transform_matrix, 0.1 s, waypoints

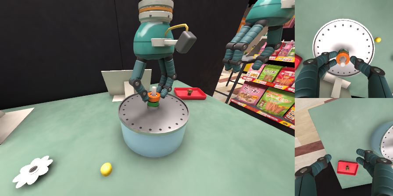R 417 -331 195, 0 0 -100, 0 100 0, 62, tips 0 -40 146, 12 39 147, -12 39 147. L 416 -74 133, 0 0 -100, -40 92 -1, 31, tips 0 24 146, 12 -24 146, -12 -24 147. Base. Head -11 30. Camera 196 -17 251, 85 -16 -50, -19 -98 0
right matrix: -1.000 -0.001 0.004 0.417 -0.001 1.000 0.000 -0.331 -0.004 0.000 -1.000 0.195; gripper: 0.062; thumb: 0.000 -0.040 0.146; index: 0.012 0.039 0.147; middle: -0.012 0.039 0.147
left matrix: -0.919 -0.395 0.002 0.416 -0.395 0.919 -0.005 -0.074 0.000 -0.005 -1.000 0.133; gripper: 0.031; thumb: 0.000 0.024 0.146; index: 0.012 -0.024 0.146; middle: -0.012 -0.024 0.147
base: 0.000 0.000 0.000
head: -0.186 0.525

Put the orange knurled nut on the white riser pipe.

right matrix: -1.000 -0.009 0.004 0.418 -0.009 1.000 0.006 -0.331 -0.004 0.006 -1.000 0.195; gripper: 0.063; middle: -0.012 0.040 0.147
left matrix: -0.914 -0.405 -0.001 0.416 -0.405 0.914 -0.005 -0.074 0.003 -0.005 -1.000 0.133; gripper: 0.041; thumb: 0.000 0.028 0.146; index: 0.012 -0.028 0.146; middle: -0.012 -0.028 0.147
head: -0.184 0.524
